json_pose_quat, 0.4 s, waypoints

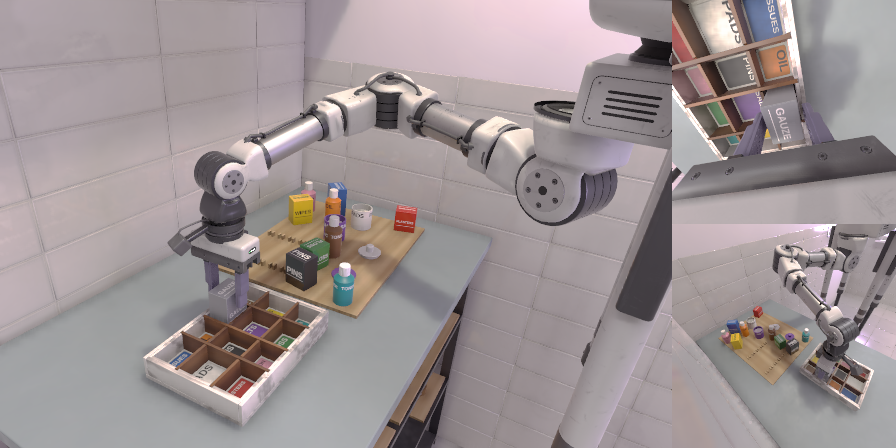R 682 259 78, 0 0 -100, 99 16 0, 50. Base. Camera 140 711 562, 52 -74 -44, -80 -60 6
{"arm": {"position": [0.682, 0.259, 0.078], "rotation": [0.001, -0.647, -0.763, -0.001], "gripper": 0.050}, "base": [0.000, 0.000, 0.000]}

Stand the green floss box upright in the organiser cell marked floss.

{"arm": {"position": [0.682, 0.248, 0.123], "rotation": [0.001, -0.654, -0.757, -0.001]}}
